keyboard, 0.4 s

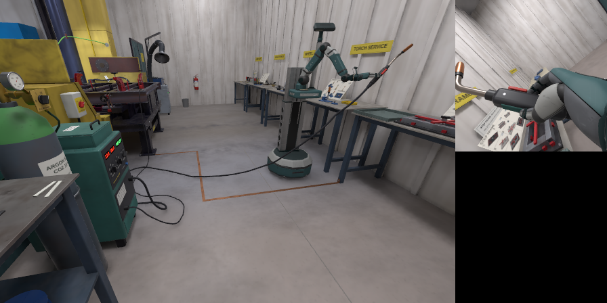R 1262 75 1710, 97 0 -24, -24 -10 -97, 35, tips 12 22 124, 19 71 125, 5 73 125. Base. Camera 1296, 0 41 91, 100 0 0

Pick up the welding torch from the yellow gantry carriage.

> d77 r4 w17 i2 q6 j2 x15
